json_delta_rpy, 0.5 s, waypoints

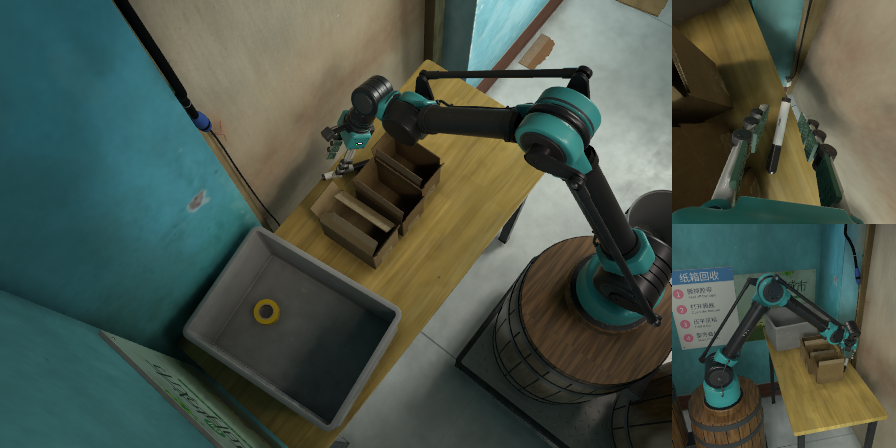R 924 109 67, 20 43 -88, 84 -53 -7, 46. Camera 345 534 1537, 30 -19 -93, -76 -64 -11

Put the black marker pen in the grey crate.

{"arm": {"position": {"x": 4.6, "y": 9.1, "z": -40.0}, "rotation": {"roll": 0.1, "pitch": 0.1, "yaw": -1.0}}}
